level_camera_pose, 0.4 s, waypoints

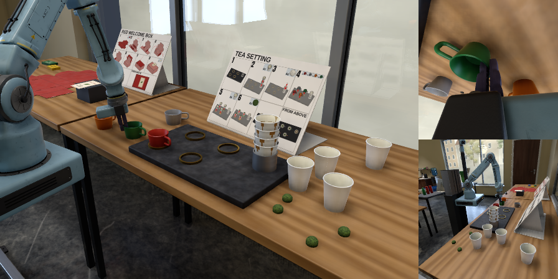R -304 485 1193, 13 99 3, -96 13 -24, 3. Base. Camera 505, 0 41 91, 100 1 0
R424621548513599503404513476003 B500500500

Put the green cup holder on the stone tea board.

R439613547513599503403513479000
